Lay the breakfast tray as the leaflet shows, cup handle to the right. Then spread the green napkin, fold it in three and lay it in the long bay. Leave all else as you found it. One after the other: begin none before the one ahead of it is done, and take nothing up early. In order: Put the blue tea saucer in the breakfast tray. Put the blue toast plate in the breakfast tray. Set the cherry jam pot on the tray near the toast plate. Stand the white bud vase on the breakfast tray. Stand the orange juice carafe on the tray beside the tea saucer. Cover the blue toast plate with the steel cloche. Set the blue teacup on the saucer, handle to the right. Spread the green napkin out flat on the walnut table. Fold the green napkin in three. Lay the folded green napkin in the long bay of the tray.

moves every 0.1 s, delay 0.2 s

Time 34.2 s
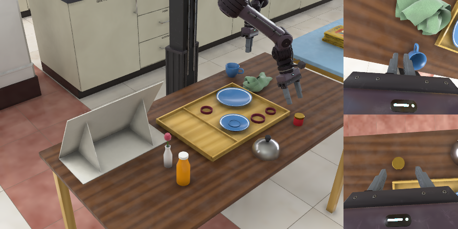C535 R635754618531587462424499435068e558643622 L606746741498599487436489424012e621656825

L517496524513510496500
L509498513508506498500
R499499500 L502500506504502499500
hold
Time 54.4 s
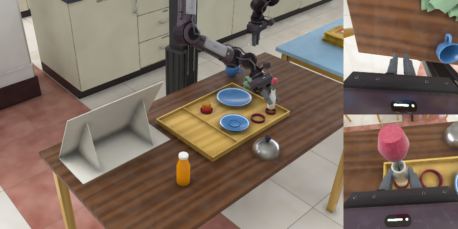C535 R615761633548566442423500436033e516682646 L614744752504600507424508436012e624660820

R500508501
R499507500
R499507500
R499505500
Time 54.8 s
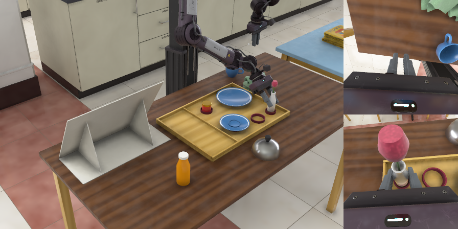C535 R616765633548566442423500436033e517683648 L614744752504600507424508436012e624660820

R499503500
hold
hold
R499501501500500500521
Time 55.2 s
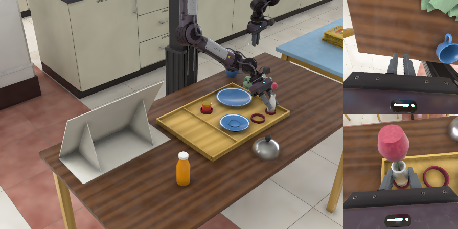C535 R616767633548566442423500437033e518684649 L614744752504600507424508436012e624660820

hold
hold
hold
hold
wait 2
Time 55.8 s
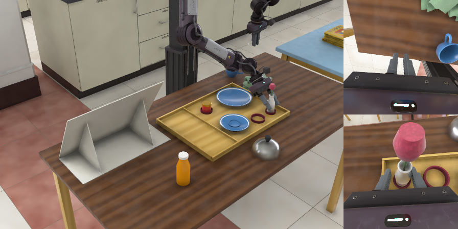C535 R616767633548566442423500437054e518684649 L614744752504600507424508436012e624660820

hold
R497497501
R495494503
R491488508
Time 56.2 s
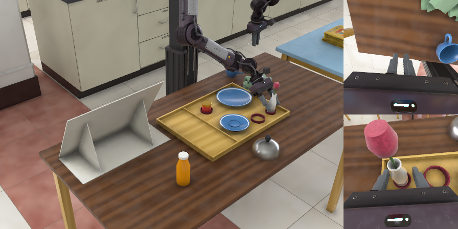C535 R615767633548566442423500437054e518684649 L614744752504600507424508436012e624660820

R487479514
R482473515500501500500e489495490
R476470511499502500500e488493488
R468473503499504500524e484492488
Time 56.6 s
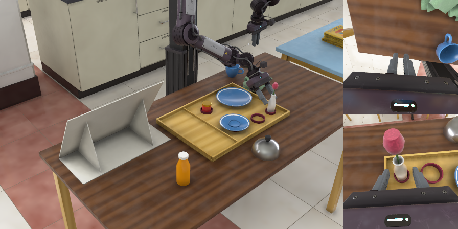C535 R610759638547566442422500437054e513682646 L614744752504600507424508436012e624660820

R459480493500506500500
R453487484500508500500
R450492479499509500500
R449494477499510500500
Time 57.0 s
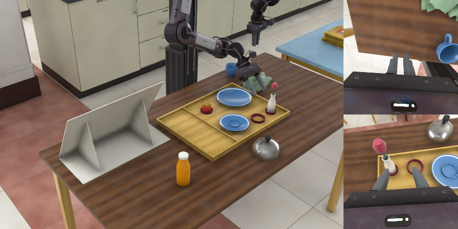C535 R594749637543566438418500443068e503678641 L614744752504600507424508436012e624660820

R450494476499510500500e476481487
R453495473500509500500e477477485
R457497467500509500500e478475484
R459498463500510500500e480474484
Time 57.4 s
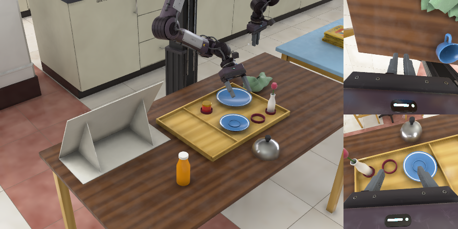C535 R572747627533566433410500455078e491669636 L614744752504600507424508436012e624660820

R461498461500510500500e482472485
R463499459500509500500e483470486
R463499459499509500500e485468486
R463499459500509500500
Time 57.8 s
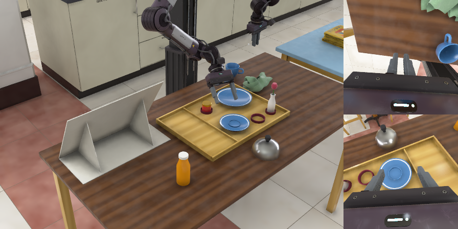C535 R554746610523566429405500469078e482657630 L614744751504600507424508436012e624660820

R463499459500509500500
R463499459500509500500
R463499460500509500500
R465499460500509500500
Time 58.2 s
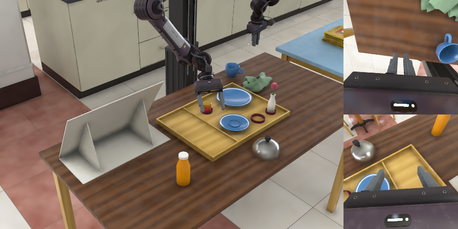C535 R538746592513566426402500482078e477643625 L614744752504600507424508436012e624660820

R467499459500509500500
R471499456500510500500
R477499454501510500500
R481498452501509500500
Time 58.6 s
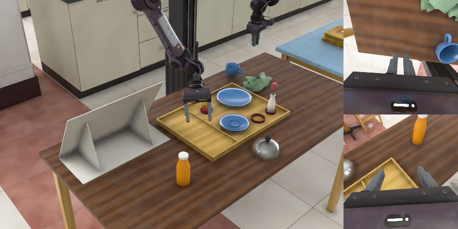C535 R523746573503565424400500496078e476634622 L614744751504600507424508436012e624660820

R484498450500509500500
R486498451500509500500
R487499454500509500500
R489498462500507500500
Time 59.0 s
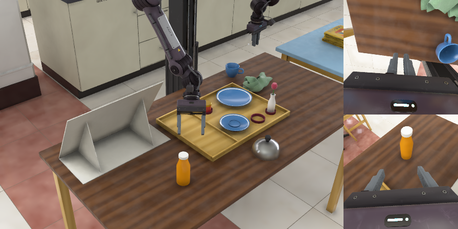C535 R515746551492566425401500510078e477635622 L614744751504600507424508436012e624660820

R492498474500505500500e508509498
R496498486500503500500
R499498495
hold
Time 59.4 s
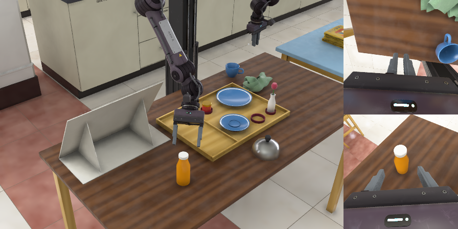C535 R511746538486566426402500518078e480639621 L614744751504600507424508436012e624660820

hold
hold
R499503498
R498508493
R497514487
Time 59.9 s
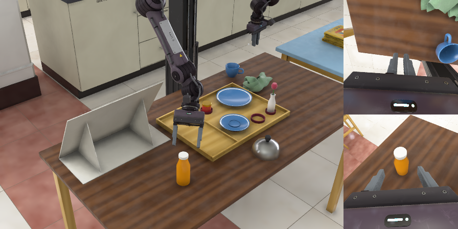C535 R511746538486566426402500518078e481640621 L614744751504600507424508436012e624660820

R496519482
R496522481
R496521481
R496518483500499500500
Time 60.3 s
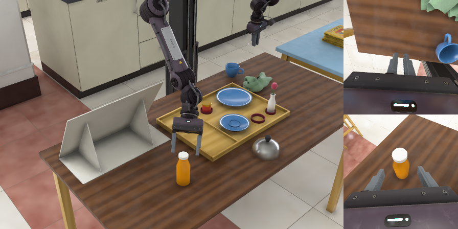C535 R509754531486566426402500519078e487651623 L614744751504600507424508436012e624660820

R497514486
R498508490500500500500
R499504495
R499501499
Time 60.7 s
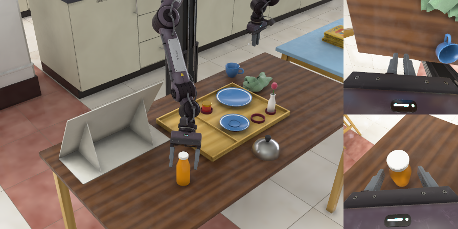C535 R507762523487566426402500518078e498661624 L614744751504600507424508436012e624660820

hold
hold
R500498501500500500460
R500499501500500500460
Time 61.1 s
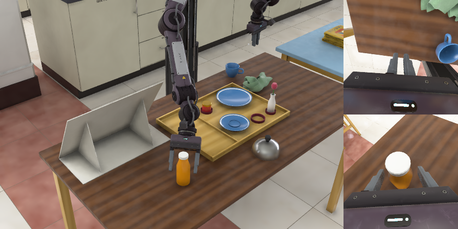C535 R507763522486566426402500518078e500662625 L614744751504600507424508436012e624660820

R500499501500500500460
hold
R499498502500500500460
R499498502500500500460
R500497501500500500490
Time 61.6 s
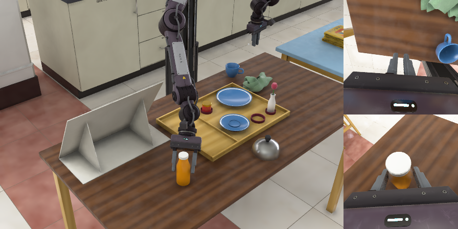C535 R507763522486566426402500518049e500662625 L614744751504600507424508436012e624660820

R500494501500500500490
R500489502499500500490
R503482507499499500500
R509476513500497500500
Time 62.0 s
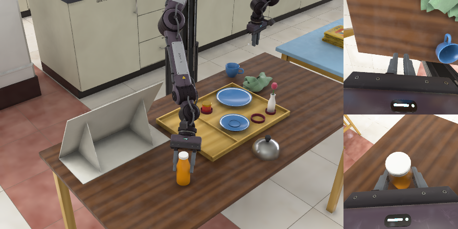C535 R507762522486566426402500518049e497660624 L614744751504600507424508436012e624660820

R518473521500494500500
R525474529500492500500
R530479535500491500500e483472494
R533485537500490500500e490479495
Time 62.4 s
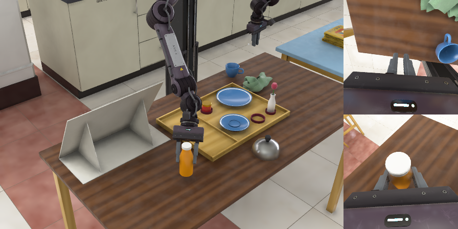C535 R513753529491566426401500511049e485648622 L614744751505600507424508436012e624660820

R535493539500490500500e495490498
R535497541499490499500e497496500
R535499542499490499500e500501500
R534498541500490500500
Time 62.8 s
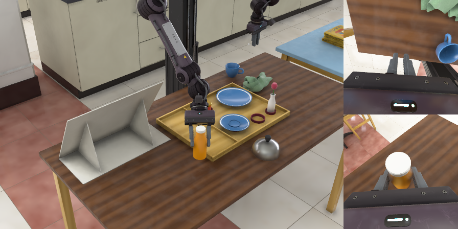C535 R528748544502566425400499497049e481641621 L614744751504600507424508436012e624660820

R535498541500490500500
R535499541500490500500
R535499542500490500500
R535498542500490500500
